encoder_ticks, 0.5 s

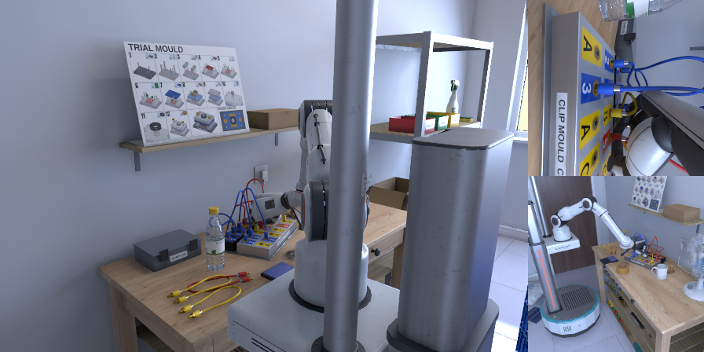R joints 49 59 82 -71 -54 0, 690 -462 51, 61 -45 -66, 62 78 4, 0, tips 20 52 153, 26 81 157, 9 64 89, -15 61 79, -31 59 72. Torso joints 554. Base. Camera -335 634 641, 65 -71 -25, -74 -68 0
2605,2725,2981,1245,1431,2044,0,20,52,153,26,81,157,9,64,89,-15,61,79,-31,59,72,554,0,0,2048

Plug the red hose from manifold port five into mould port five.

2605,2715,2990,1243,1434,2039,0,29,80,137,33,50,136,9,64,89,-15,61,79,-31,59,72,554,0,0,2048
